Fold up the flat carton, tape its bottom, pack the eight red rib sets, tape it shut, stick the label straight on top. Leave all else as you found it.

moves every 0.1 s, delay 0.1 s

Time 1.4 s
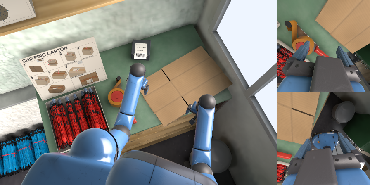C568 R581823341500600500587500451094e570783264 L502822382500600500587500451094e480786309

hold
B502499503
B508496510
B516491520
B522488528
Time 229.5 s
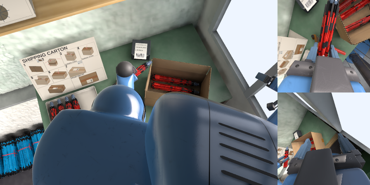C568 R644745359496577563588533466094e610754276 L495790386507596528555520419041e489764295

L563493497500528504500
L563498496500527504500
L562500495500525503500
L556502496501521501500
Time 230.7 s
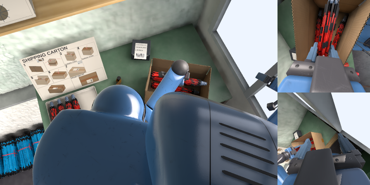C568 R644745359496577563588533466094e610754276 L558798383515597518482521404041e502762312

L498546499492500501500
L499548496489500502500
L499547494487500503500
L499542493487500502500
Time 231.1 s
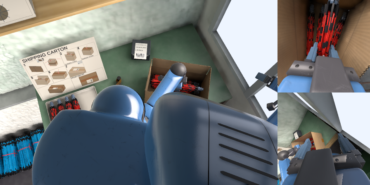C568 R644745359496577563588533466094e610754276 L558818383513599505481508402041e503761315

L499537494489500502500
L498531495493500501500
L499524497
L499518499499500500500
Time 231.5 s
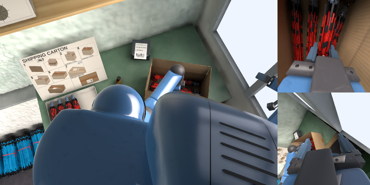C568 R644745359496577563588533466094e610754276 L558836380510599488481490402041e508758323

L500513502
L501510505
L502507506501499500500
L501507503503499500500
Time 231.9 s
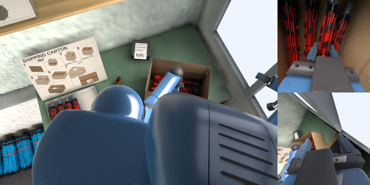C568 R644745359496577563588533466094e610754276 L557843381510599487481490402041e510756326

L500509500504500500500
L499508499505501499500
L499509498505500499500
L499510498504500499500
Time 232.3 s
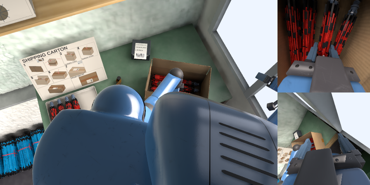C568 R644745359496577563588533466094e610754276 L558846382511599493481495402041e510757325

L500508500503500499500
L500505500
hold
hold
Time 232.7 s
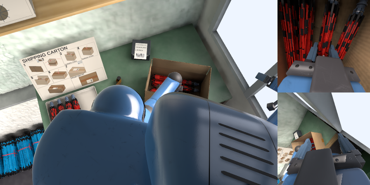C568 R644745359496577563588533466094e610754276 L558850382512599497482500402041e509757324

hold
L500500499500500500510
L500500499500500500506
hold
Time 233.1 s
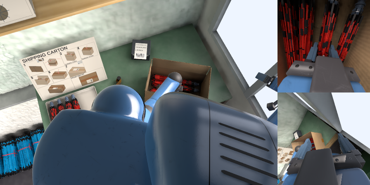C568 R644745359496577563588533466094e610754276 L558850381512599497482500402041e509757324

hold
hold
hold
L500494501
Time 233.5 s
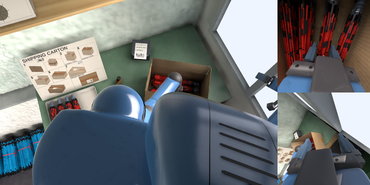C568 R644745359496577563588533466094e610754276 L558850381512599497482500402047e509757324

L500473502501500500500
L500453503502500500500
L500445503505500500500
L500445502506500499500
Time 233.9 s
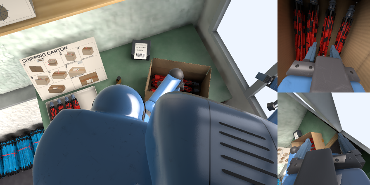C568 R644745359496577563588533466094e610754276 L558835383513599500482503402047e506759320

L501444502507500499500
L500445502508500499500
L497447500509498500500
L491450499510494502500
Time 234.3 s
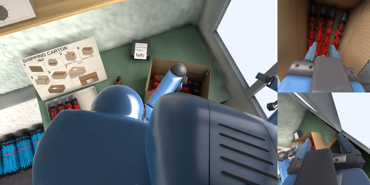C568 R644745359496577563588533466094e610754276 L558811383514598512482515403047e502761313

L477460495512486506500
L463468493514479509500
L452470494515475509500
L445472497514474507500
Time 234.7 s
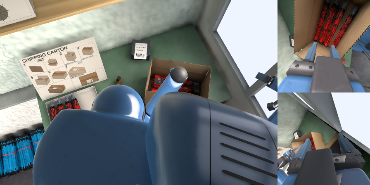C568 R644745359496577563588533466094e610754276 L545794381500594533503533406047e498763305

L439477501512475505500
L436483503509476504500
L435491503506477503500
L435498502504478502500
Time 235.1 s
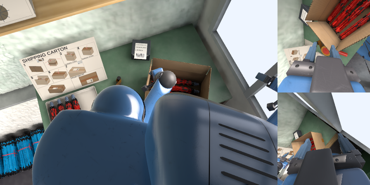C568 R644745359496577563588533466094e610754276 L518784382479587544534548419047e490764296

L436505500501479500500
L436510497499480498500
L438515493498480496500
L441519490498479494500
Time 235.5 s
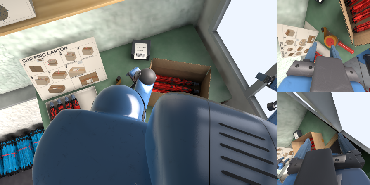C568 R644745359496577563588533466094e610754276 L490787382469588536558548434047e487764289

L443523486498479493500
L444525484498478491500
L446526481499477489500
L449527478500476489500
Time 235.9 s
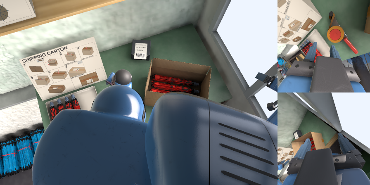C568 R644745359496577563588533466094e610754276 L465798376472593523582536456047e490763286

L451529475501475488500
L452529474501474488500
L453529473502473488500
L454529472502474489500
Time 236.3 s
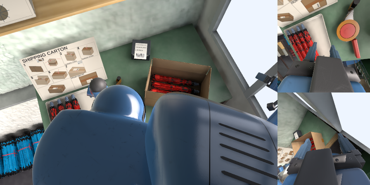C568 R644745359496577563588533466094e610754276 L444810365483597515598519491047e494764287

L456527473501477490500
L459524475500480492500
L463521477500483493500
L469517480500486495500
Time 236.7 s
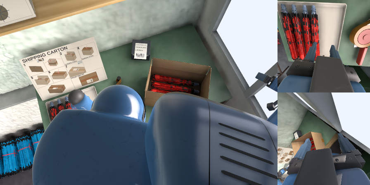C568 R644745359496577563588533466094e610754276 L425822354493599513597503524047e491764294

L482510488499492497500
L494503496
hold
L501499500500500501500
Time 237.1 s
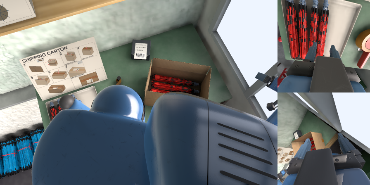C568 R644745359496577563588533466094e610754276 L418826350497599511594499534047e486764298

hold
L499503500
L498515502500498500500
L497526504500497500500
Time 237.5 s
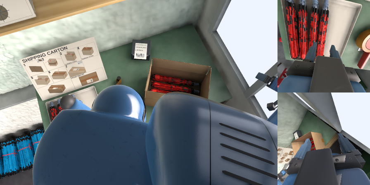C568 R644745359496577563588533466094e610754276 L418827350496599512594500534047e486764298

L496529505500496500500
L496528505500496500500
L499525503
L501520501
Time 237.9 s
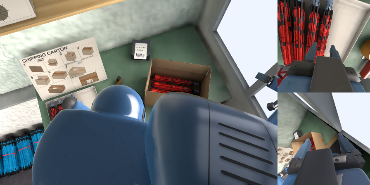C568 R644745359496577563588533466094e610754276 L417840352496599511592500539047e483764300

L505511502
L510503504
L512500505
L509500504
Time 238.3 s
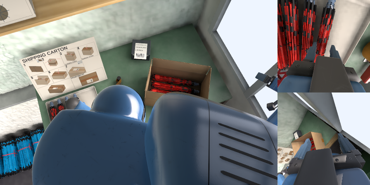C568 R644745359496577563588533466094e610754276 L420844353495599511592500539047e483764300

L501501500
L494502497
L494508497
L497513499
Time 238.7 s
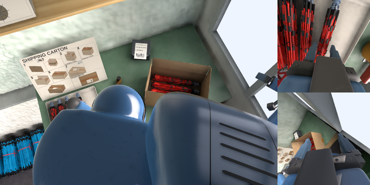C568 R644745359496577563588533466094e610754276 L420845353495599511592500539047e484764300

L499515500
L500513500
L501507500
hold
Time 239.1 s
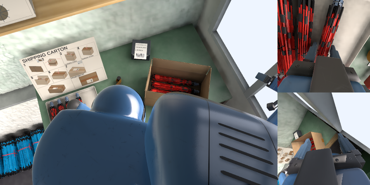C568 R644745359496577563588533466094e610754276 L419851353496599511592500539047e481763302

L500500500
hold
L500500500500500500460
L500499500500500500460
L500499500500500500460
hold
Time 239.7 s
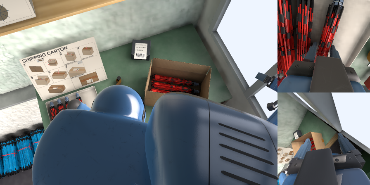C568 R644745359496577563588533466094e610754276 L420851353495599511592500539047e481763302

L500500500500500500490
L500500499500500500490
L500500499500500500490
L500500500
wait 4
L500485500
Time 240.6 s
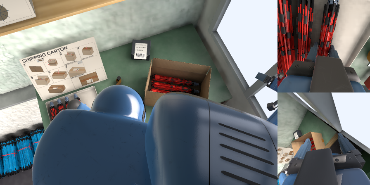C568 R644745359496577563588533466094e610754276 L420851353495599511592500539041e481763302

L500469500
L500464500
L502464501500501500500
L515465509500509500500
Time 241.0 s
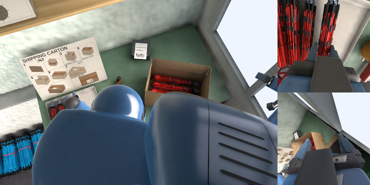C568 R644745359496577563588533466094e610754276 L419842353495599511592500539041e484764300

L530467519500517501500
L540467524500521501500
L546467524500524501500
L548467523500525501500
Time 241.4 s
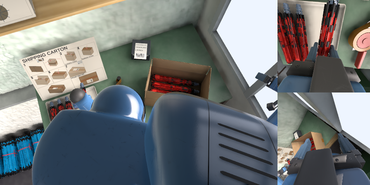C568 R644745359496577563588533466094e610754276 L431825360496599512598502519041e489764296

L548468522500525501500
L549469522501525501500
L550469523502524501500
L551470524502524501500
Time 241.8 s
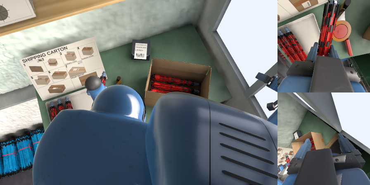C568 R644745359496577563588533466094e610754276 L453811370498599514598505481041e491764292

L552472524503524501500
L553474524505523500500
L554475523505523500500
L556477520505524500500
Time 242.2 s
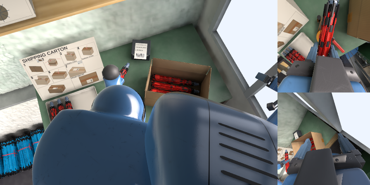C568 R644745359496577563588533466094e610754276 L476798380501598519585509448041e490764294

L558480518505525500500
L560483515505525500500
L562484512505525500500
L563488507505526500500
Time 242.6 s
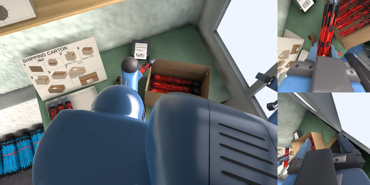C568 R644745359496577563588533466094e610754276 L501789387508597524560515422041e490764300

L563491502505527501500
L563495497504529503500
L560500492503530504500
L552506487502528505500
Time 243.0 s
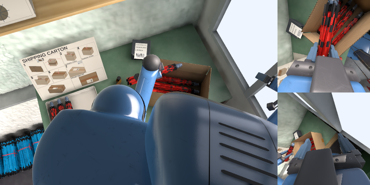C568 R644745359496577563588533466094e610754276 L526785388515595526529521407041e494763306

L544510486501525506500
L540512492501518504500
L537515499500510502500
L528522502498505501500
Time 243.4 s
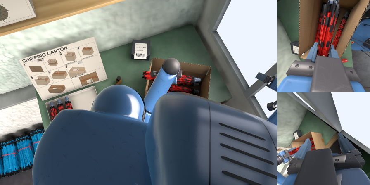C568 R644745359496577563588533466094e610754276 L550789383516596522486524404041e498763309

L517528503497501500500
L507535502496500500500
L502540500494500501500
L499544498492500501500
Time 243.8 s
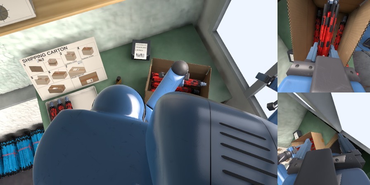C568 R644745359496577563588533466094e610754276 L558799384516597518482520404041e502762312

L498546495490500502500
L497546488486500503500
L497544483482500503500
L498536486486500502500
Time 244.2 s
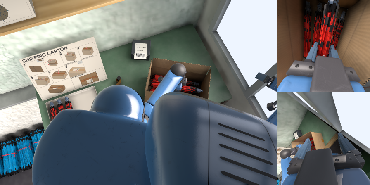C568 R644745359496577563588533466094e610754276 L558822381512599500481502402041e504761316

L498528491492500501500
L498525493496500501500
L499521495
L499512497
